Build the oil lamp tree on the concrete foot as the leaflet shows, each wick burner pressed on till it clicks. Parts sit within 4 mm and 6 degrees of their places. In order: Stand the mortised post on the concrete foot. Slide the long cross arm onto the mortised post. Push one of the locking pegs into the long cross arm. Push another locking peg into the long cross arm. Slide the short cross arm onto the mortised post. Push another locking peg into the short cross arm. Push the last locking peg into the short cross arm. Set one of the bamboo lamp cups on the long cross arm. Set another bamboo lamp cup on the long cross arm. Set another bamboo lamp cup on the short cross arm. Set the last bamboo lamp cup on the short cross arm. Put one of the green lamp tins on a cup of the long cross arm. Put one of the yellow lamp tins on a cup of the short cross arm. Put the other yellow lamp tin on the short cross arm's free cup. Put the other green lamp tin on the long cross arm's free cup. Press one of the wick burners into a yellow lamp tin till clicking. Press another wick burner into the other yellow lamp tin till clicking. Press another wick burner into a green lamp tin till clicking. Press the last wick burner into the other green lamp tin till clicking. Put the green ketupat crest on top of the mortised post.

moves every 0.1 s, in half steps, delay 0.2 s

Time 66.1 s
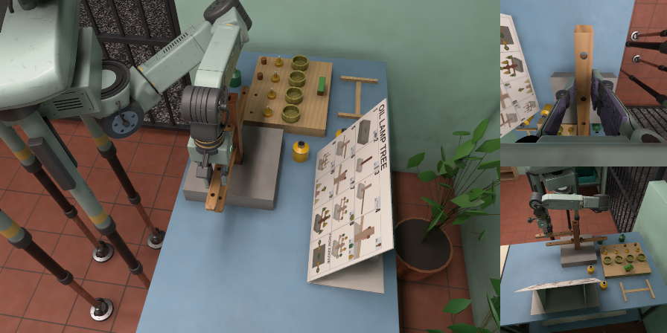C555 R478697381500600500401500514023e485651468

R508500556
R511498560e451502559
R510500562e442492558
R509500563e446508556
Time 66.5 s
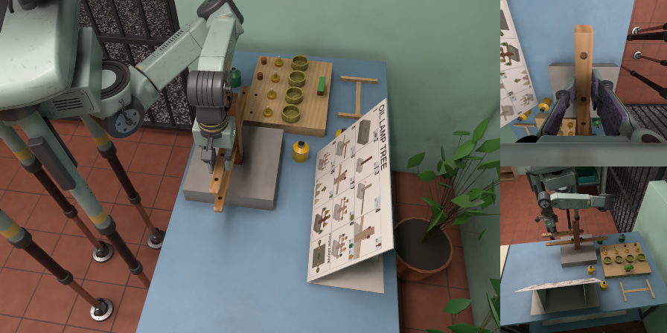C555 R480697392500600500401500515023e480656478

R510500562e444506551
R511500560e437494546
R508500553e446500540
R506500541e459500527
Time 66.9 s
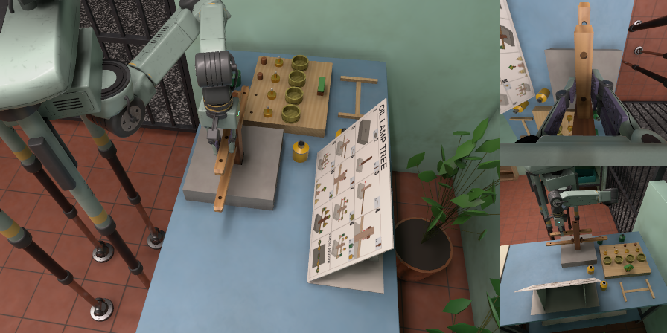C555 R482697406500600500401500515023e467656491

R504500525e470492515
R502500513
hold
R500500496e498486496
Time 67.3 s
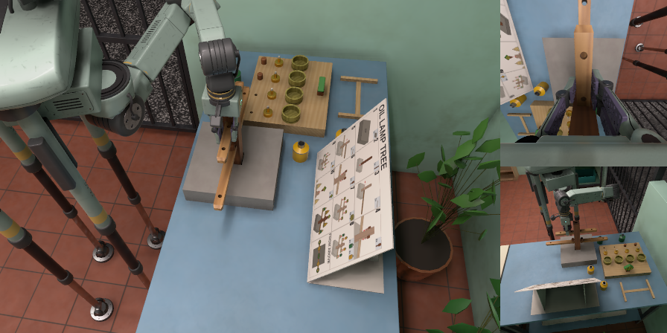C555 R483697413500600500401500515023e457656497

R499500490e495476492
Re496482495
R499500497
hold
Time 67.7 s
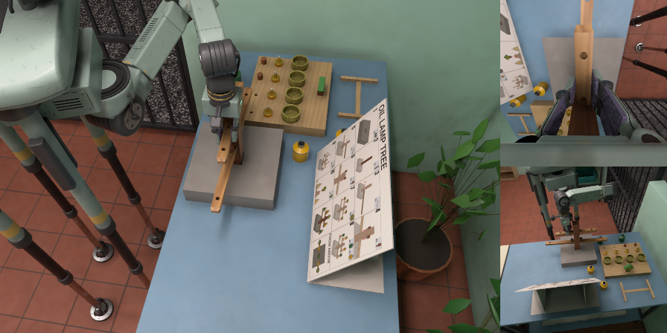C555 R483697413500600501401500515023e456653497

hold
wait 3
R500500500500500500513
hold
hold
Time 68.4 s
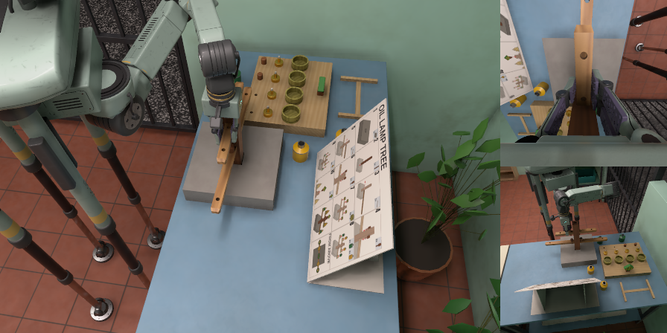C555 R483697412500600500401500515023e456652497

hold
hold
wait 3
R500484500
R500468500500498500500
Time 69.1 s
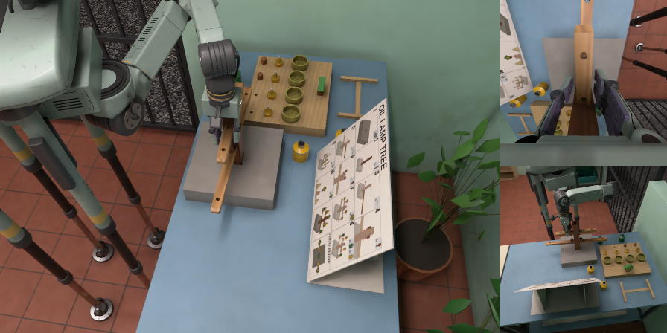C555 R483697412500600500401500515036e456652497

R500446500500492500500
R502426501502486501497
R502408504503478499500
R503402507503472499500
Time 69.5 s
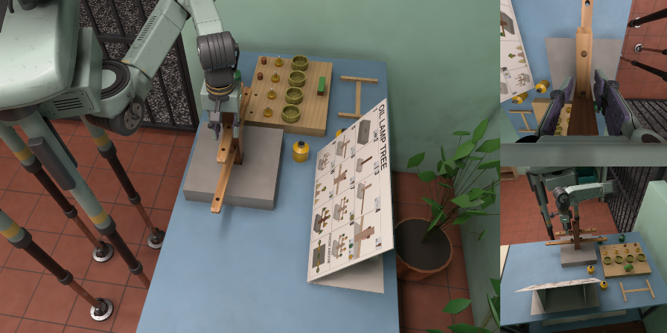C555 R483690412500600500401500512036e455649496

R505406515502472501500
R509420524502474501500
R512452538503478499500
R514480550504480500500
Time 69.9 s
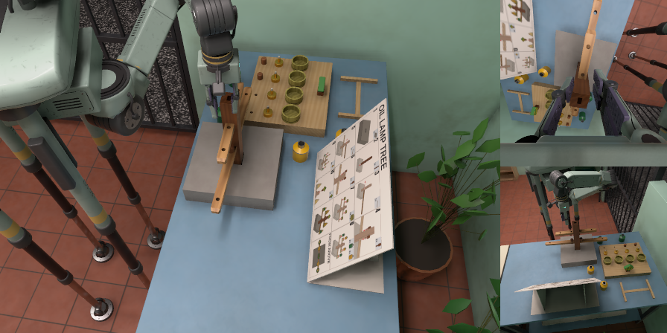C555 R484669414500600502400500493033e450637492

R520506572503478502500
R523522590502474501500
R522532599503470499500
R521538601504468500500e447530534
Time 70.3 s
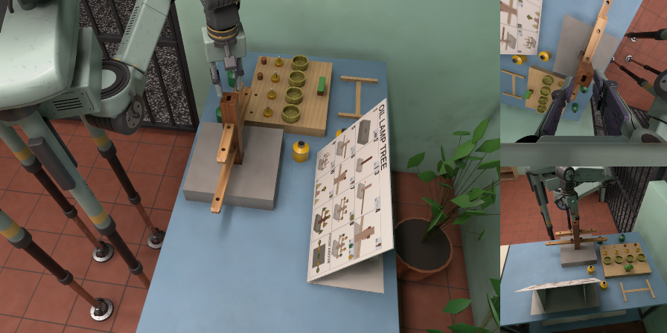C555 R487664425499600504403500477033e444637494

R523540598503470502500e447522527
R523540598503470502500e437502516
R521540601504468500500e439500513
R521542601504468500500e454514515
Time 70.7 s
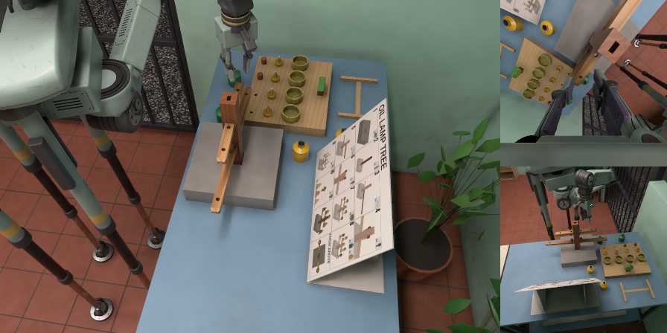C555 R492671447497600504410499456033e433644502

R522542597504470500500
R523544598504470500500
R522544599504468500500
R521544598502468501500
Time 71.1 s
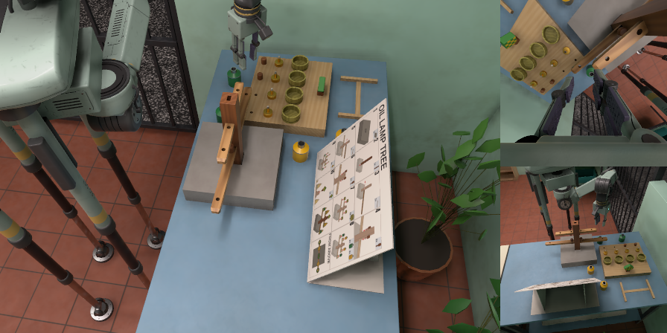C555 R496680468494600505423499436033e423647505

R521546594502470501500
R522550592504470500500
R521558589504470500500e501506503
R520564584503470502500e501496498
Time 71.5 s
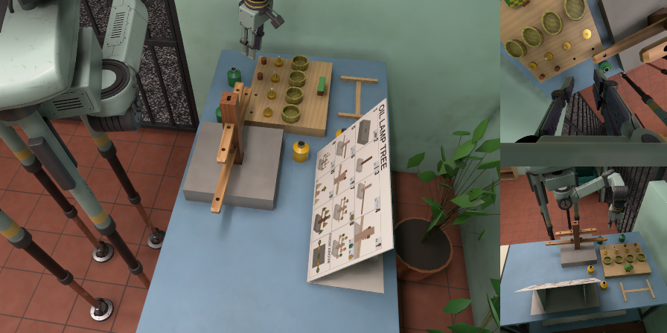C555 R501690490491600504441498420033e421652507

R517572577503468502500
R517582566503470502500
R513592552502470501500
R511592537503472499500
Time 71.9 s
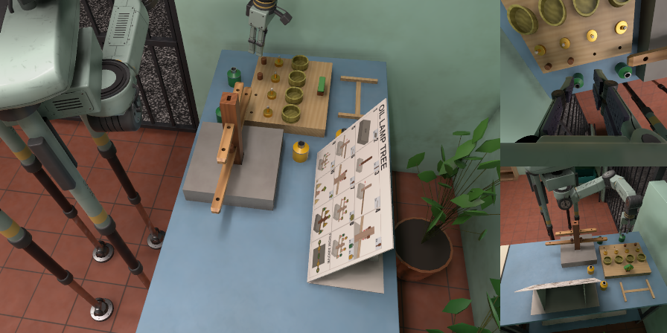C555 R504704509488599504461499408033e422654508

R507582520503478499500
R505566508502484501500
R502542501502490501500
R500524500
